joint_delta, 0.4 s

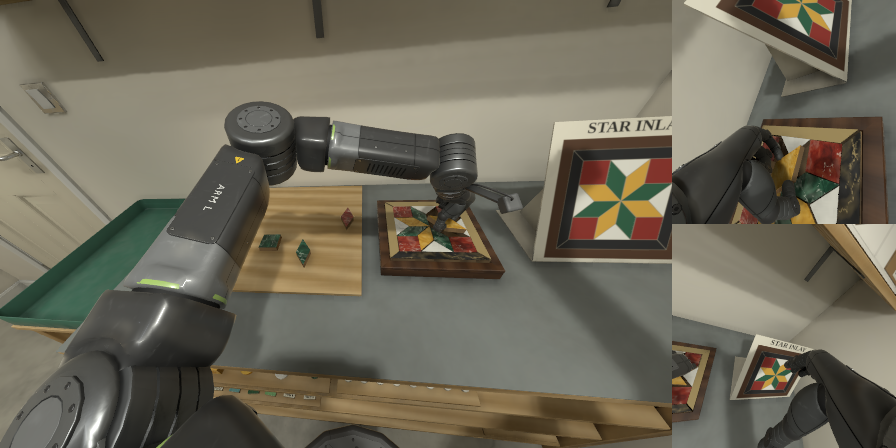R joints 133 18 -83 57 -95 95 -141, 600 -118 1228, 0 0 -100, 100 0 0, 96, tips 15 -12 123, 21 106 124, 4 106 125, -13 107 122, -28 104 102. L joints 117 26 -111 88 76 -61 51, 608 98 903, -3 16 -99, -96 26 7, 18, tips 17 -23 107, 18 -68 108, 7 -45 62, -10 -42 56, -22 -42 51. Torso joints 199. Base. Head 36 35. Camera 137 51 1290, 58 48 -66, 58 -81 -8

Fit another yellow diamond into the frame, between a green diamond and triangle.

L493486503480500501495485t500490496i502512495m500500500r500500500l500500500 B500500500
